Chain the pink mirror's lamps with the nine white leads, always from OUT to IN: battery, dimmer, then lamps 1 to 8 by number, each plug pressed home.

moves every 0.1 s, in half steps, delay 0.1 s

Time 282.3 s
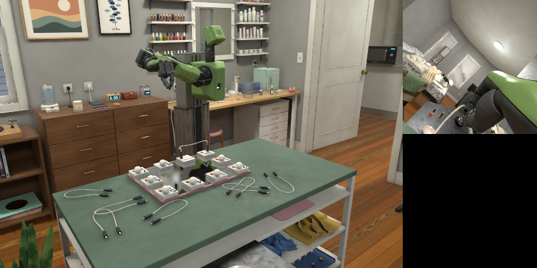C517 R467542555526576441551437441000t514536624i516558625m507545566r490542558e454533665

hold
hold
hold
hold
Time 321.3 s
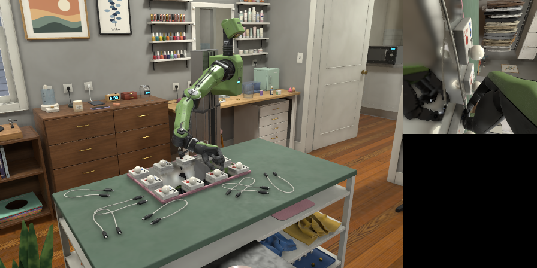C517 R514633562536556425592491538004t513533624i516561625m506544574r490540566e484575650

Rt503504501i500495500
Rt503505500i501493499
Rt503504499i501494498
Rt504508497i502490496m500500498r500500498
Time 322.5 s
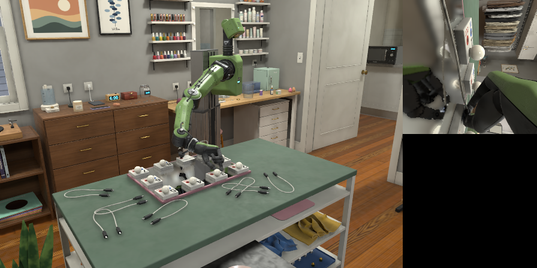C517 R514633562536556425592491538000t512535624i516557626m506544568r490540560e484575650

hold
Ri502487495m500500497r500501498
R500500500
R500494500502498499500
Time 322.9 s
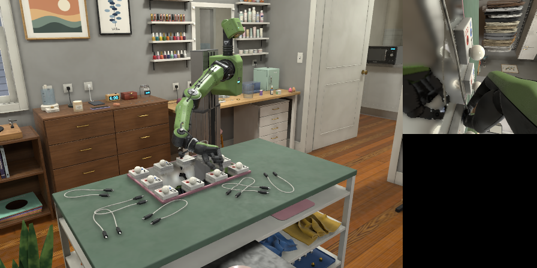C517 R514633562536556425592491538000t512535624i516556626m506544565r490542556e484575650

R500484500502496499500m500501498r500501500
R499472498502494499500t503509498i501491497r500501500
R500466500503494497500t503506499i501494498m500501500
R500470500503494497500m500500502r500500501
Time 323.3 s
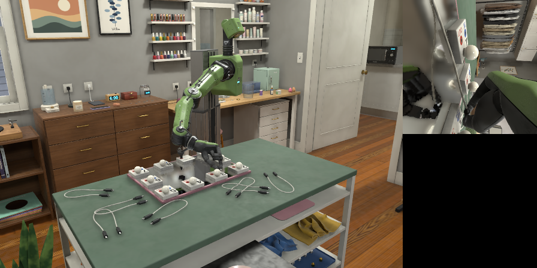C517 R513630562539556427591490541001t513535624i516556626m507545563r490543556e484574649

R500480500m500499502r500499502
R500490500t501508498i501494498m500499502
R500496500
hold
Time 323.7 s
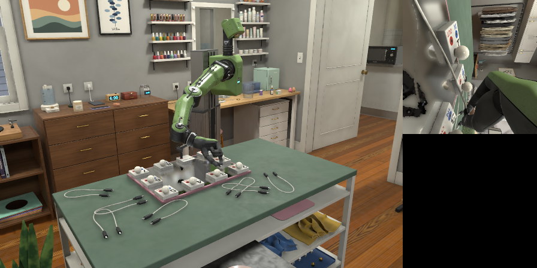C517 R514626562541557429590489543001t514534625i516557626m507544565r490542558e485572648

hold
R495484509516498500500
R490470519531496503500t500507498m500500501r500500501
R489460525539496504500i501493498
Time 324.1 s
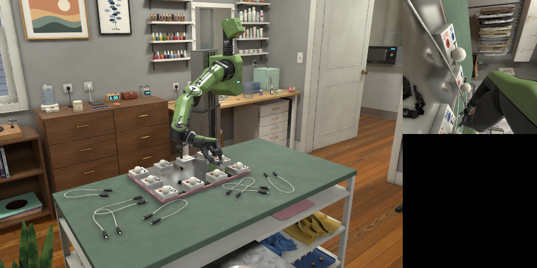C517 R513624563541562433590486542001t514535625i516557626m507544565r490542558e485571648

R490462526541498505500t500507498
R491462523540500508500
R491464523539502509500
R494468524539502509500t500507498
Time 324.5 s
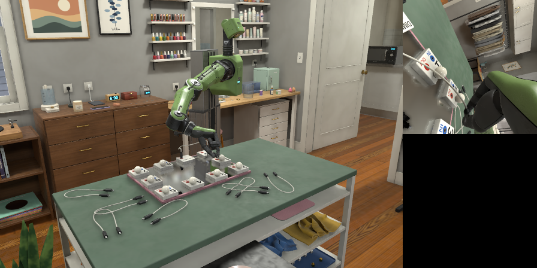C517 R510618569539580453590479538001t513535625i516557626m507544566r490542559e486563646

R495472525539504509500
R493476526539506512500
R493480529537508513500
R490488532536510512500
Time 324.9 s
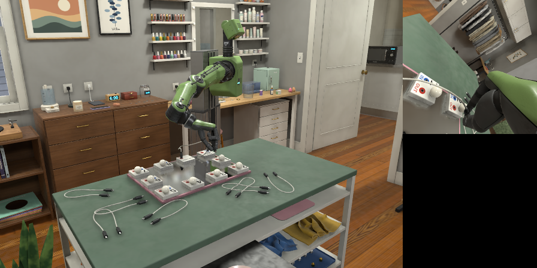C517 R509613575531592476593476528001t512535624i516557626m507544566r490542559e489558643

R490492532537510511500
R488498533537512511500e506500498
R489496530537512511500
R490494532536512512500
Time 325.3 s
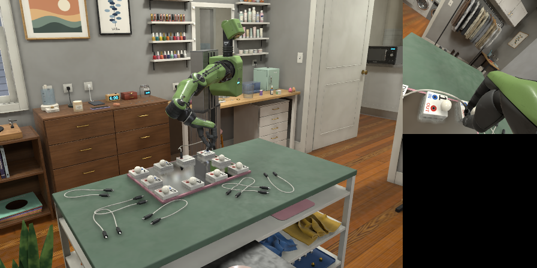C517 R506611582523597499596478514001t512535624i516557626m507544566r490542559e490555643

R490498535536514512500
R488496533535514510500
R487498531536516509500
R487500531536516509500
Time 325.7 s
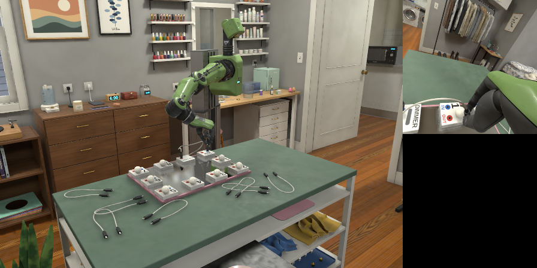C517 R504611590517596521599483500001t512535624i516557626m507544566r490542559e490554642

R487500531536516509500
R487498531536518509500e494506502
R486498530533518509500
R484498531533518509500
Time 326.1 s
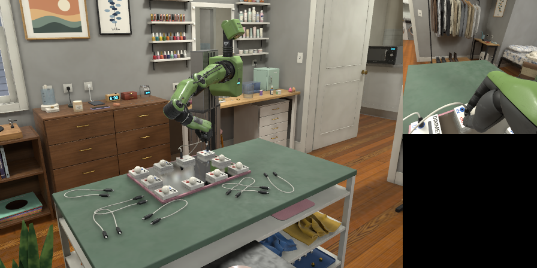C517 R501610597515589543598491484001t512535624i516557626m507544566r490542559e489556643

R482500535535518508500
R480498535536518506500
R480498535535516505500
R480496532532514504500
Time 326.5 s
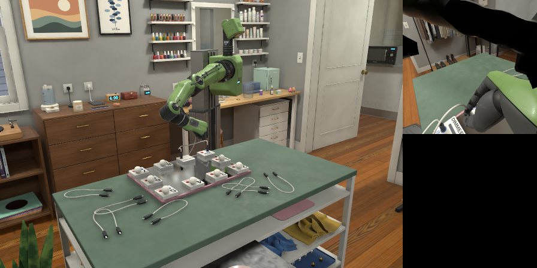C517 R497610604518577562596502470001t512535624i516557626m507544566r490542559e487557644

R482494528528512505500
R488496517518508503500
R496498508
hold
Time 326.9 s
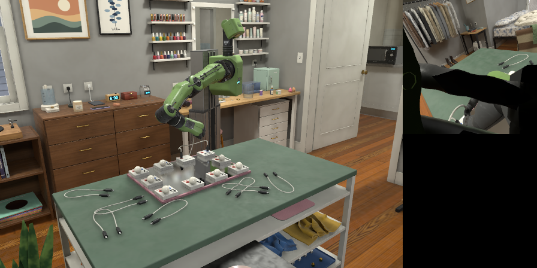C517 R494609610521566572593509464001t512535624i516557626m507544566r490542559e485559645

hold
hold
hold
hold
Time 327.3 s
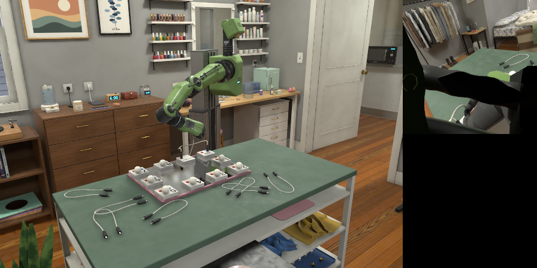C517 R494609610521566572593509465001t512535624i516557626m507544566r490542559e485559645

hold
R500494500
R500482500e500482500
R500468500e500464500
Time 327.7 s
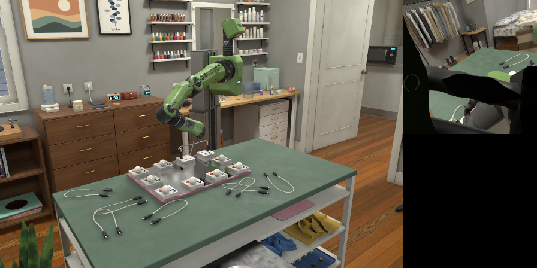C517 R494608610521566572593509465001t512535624i516557626m507544566r490542559e485559645

R501454502e500454500
R501444502e502452499
R501444502e502452499
R501450502e502452499
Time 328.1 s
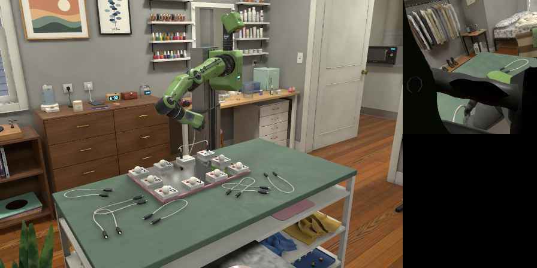C517 R494598609521566572593509465001t512535624i516557626m507544566r490542559e485551645

R500450503e500452500
R500452503e500454500
R501450502e502452499
R501454502e500454500
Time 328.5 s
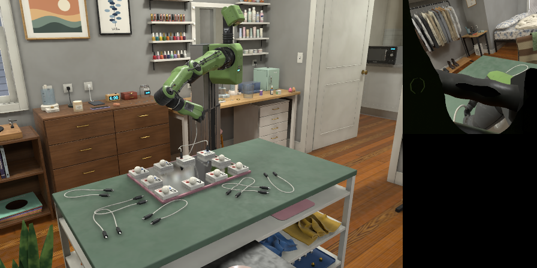C517 R494588609521566572593509465001t512535624i516557626m507544566r490542559e485540645

R501464502e498454501
R501480502e498472501
Re498490501
hold
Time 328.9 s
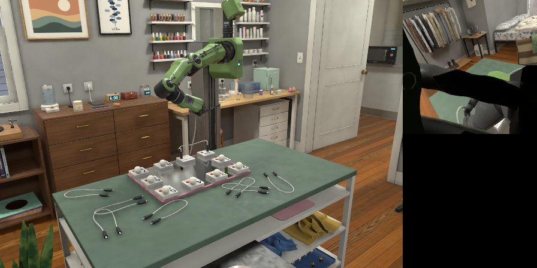C517 R494582610521566572593509465001t512535624i516557626m507544566r490542559e485532645

hold
hold
Rt503507498i501494498
hold
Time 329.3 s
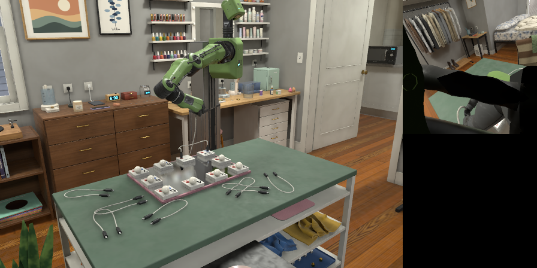C517 R494582609521566572593509465001t512535624i516557626m507544566r490542559e485532645

hold
R500500500
hold
R498504501505506503500
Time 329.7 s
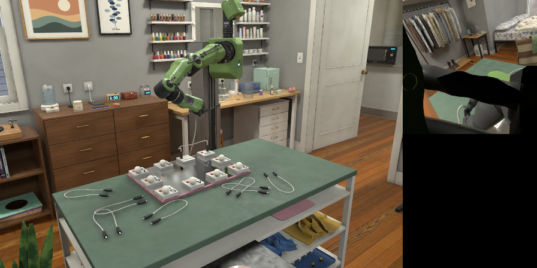C517 R494582609521566572593509465001t513535624i516557626m507544566r490542559e485532645

R498508501515516508500
R498510501521524513500
R497508503524524514500
R495506504524524514500
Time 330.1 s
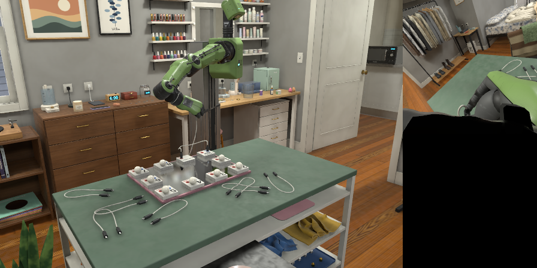C517 R494583610526560576587519455001t513535624i516557626m507544566r490542559e484533646

R495506504523524512500
R494504505524522514500
R491502508526520512500
R488500510527520514500t503506499i501492498
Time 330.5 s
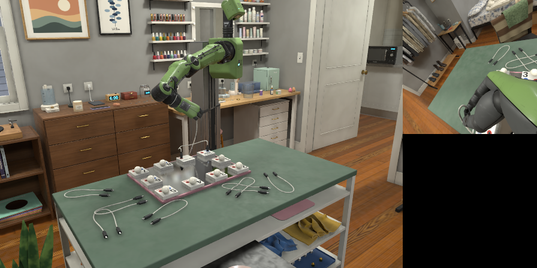C517 R493584611533548581577535447001t513535624i516557626m507544566r490542559e483534647

R486498511528518515500
R485496513527516517500
R482494515527514517500
R480492517527512517500t502508498i501492498
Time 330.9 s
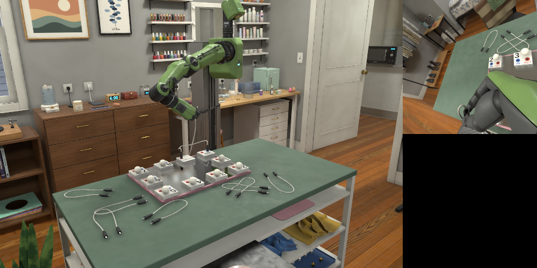C517 R491583613539536585566554447001t514534625i516556626m507544566r490542559e481534648

R480490517525512518500
R486492511519508513500
hold
hold
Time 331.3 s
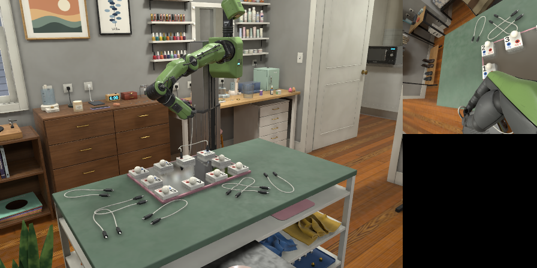C517 R487581616543527586556568452001t514534625i516556626m507544566r490542559e480533648

hold
R500496500
R500484500e502492499
R500468500e502476499
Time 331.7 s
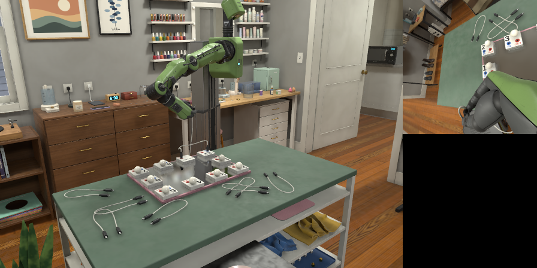C517 R487581616542527587556568452001t514534625i516556626m507544566r490542559e480533648

R501458502e502460499
R501460502e500458500
R501472502t501505498i501495498e500470500
Rt501507498i501494498m500500499r500500499
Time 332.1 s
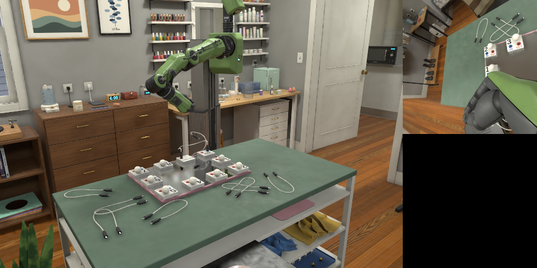C517 R487573616542527587556568452000t515539624i517551625m507544566r490542559e481526648

Rt501508498i501493497m500500498r500501498
Rt501509497i501492496m500501497
Rt501510497i502490496r500501498
Rt501510496
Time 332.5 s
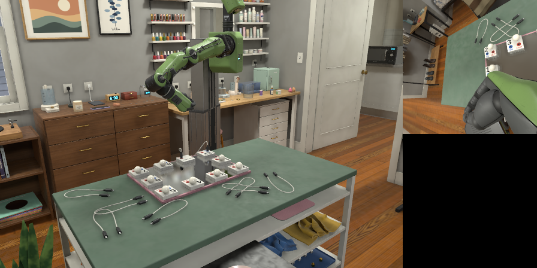C517 R487573616542526587556568452000t515540623i517551624m507545564r490543557e480525648

Rt501507497i501493497m500500498r500500498
Rt500500499i500499500m500500499r500500499
Rm500499502r500499502
Rm500499504r500499504
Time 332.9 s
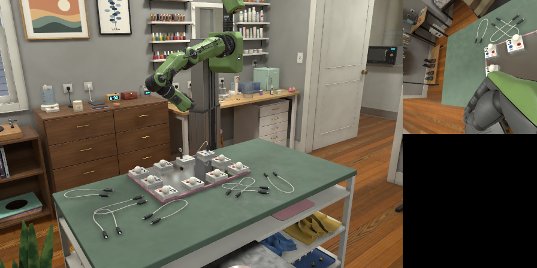C517 R487572616542527587556568452000t515540623i517551625m507545562r490543555e481525648

Rm500499504r500499504
Rt500500501i500500501m500499510r500498509
hold
Rt501501501
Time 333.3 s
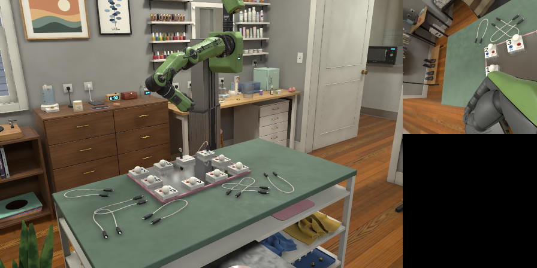C517 R487572616542527587556568452000t514538624i517552626m507543571r490541563e481525648

Rt501503500i500499500
Rt501505500i500498500
Rt500504499i500495499
Rt501509497i502489496m500500497r500500498
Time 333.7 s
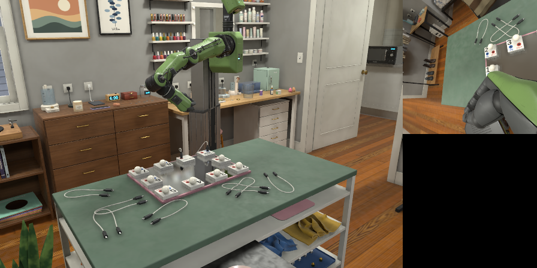C517 R487572616542527587556568452000t515540625i517552626m507543574r490540566e481525648

Rt501505498i501494498r500500497
Rt500504499i500499499m500500497r500500497
Rt501504499i500501500
Rt500504499m499500500r500500501
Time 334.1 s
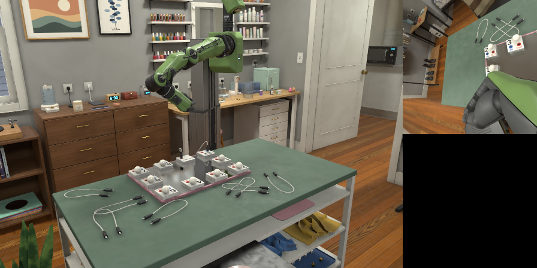C517 R487572616542527587556568452000t514538625i517549625m507543571r490540563e481525648

Rm500500502
Ri500501500m500500502
Rr500500501
Rt501504499m500500501
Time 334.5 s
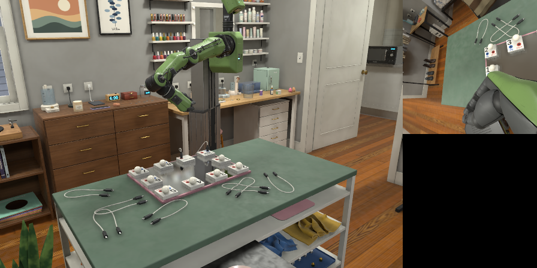C517 R487572616542527587556568452000t514538625i517549625m506543573r490540564e481525648

Ri500502500r500500501
hold
Rt500503499
hold
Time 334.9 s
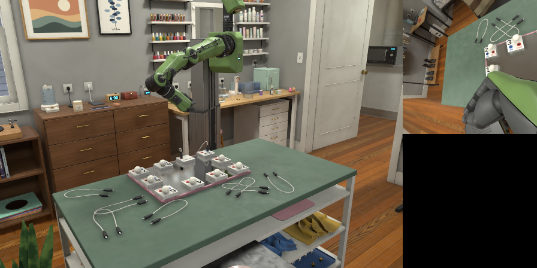C517 R487572616542527587556568452000t515538625i518550625m506543573r490540565e481525648

hold
Rt500504499
Ri500501500
hold
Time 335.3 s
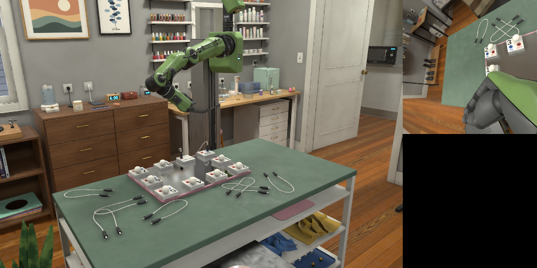C517 R487572616542527587556568452000t514538625i518550625m506543573r490540565e481525648

hold
Rt500503499
hold
hold
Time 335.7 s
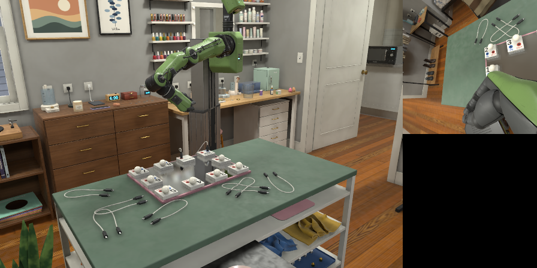C517 R487572616542527587556568452000t514538625i518550625m506543573r490540565e481525648

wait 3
Rr500500499
hold
Rm500500499
hold
hold
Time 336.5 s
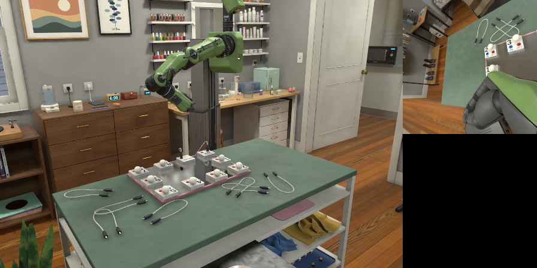C517 R487572616542527587556568452000t514538625i518549625m506543573r490540565e481525648

hold
hold
hold
hold
hold
hold
hold
hold
hold
hold
hold
hold
hold
hold
Ri500502500
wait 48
Ri500502500
hold
hold
hold
hold
hold
hold
hold
hold
hold
hold
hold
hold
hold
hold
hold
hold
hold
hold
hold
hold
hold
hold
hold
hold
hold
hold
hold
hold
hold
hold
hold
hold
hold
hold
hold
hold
R532506476489504493500t500502498i500503500
R564508452479508487500t500499499i500506501m500500501
R585500437473506483500t500492500i499513502r500500501
R584490435473506486500t500488500i498520502m500500502
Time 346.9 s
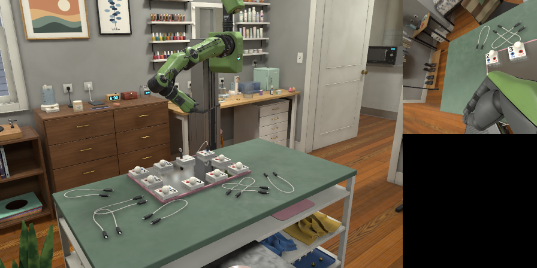C517 R493574611546530584558562446000t514538624i518550625m506543573r490540564e482525647

R571488428469510494500i497516500r500500501
R550492422468516503500r500500501
R533496418468520508500t500499500i499502498
R525498417468524511500e514486491
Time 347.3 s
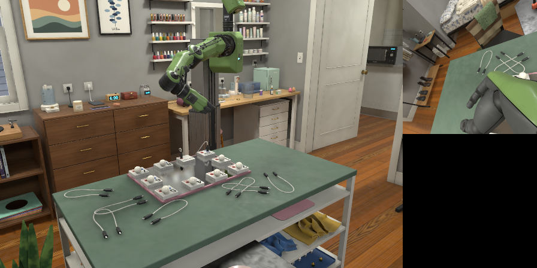C517 R508572597552544573556546432014t514526624i515567626m506543575r490540566e487522644

R518498418468524511500
R513496419468524511500
R507500421471526511500
R506498420471526511500t501501500
